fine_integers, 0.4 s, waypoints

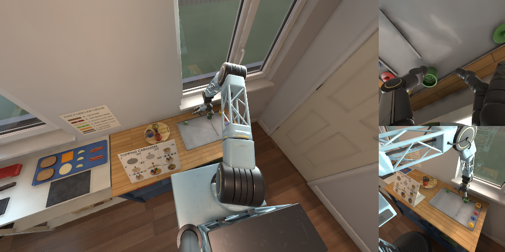R 800 -173 104, -1 -1 -100, 53 85 -1, 65, tips 0 -45 176, 30 123 158, 0 43 178, -30 125 157. Base. Camera 9 186 1168, 54 -13 -83, -24 -97 0
79972,-17333,10425,-8558,-30157,153,6488,0,-4510,17561,3034,12347,15817,0,4308,17792,-3034,12474,15688,0,0,0

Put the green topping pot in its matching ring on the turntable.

83116,-23862,9947,-9624,-29911,134,6569,0,-4577,17566,3034,12512,15657,0,4349,17794,-3034,12493,15643,6,2,-3
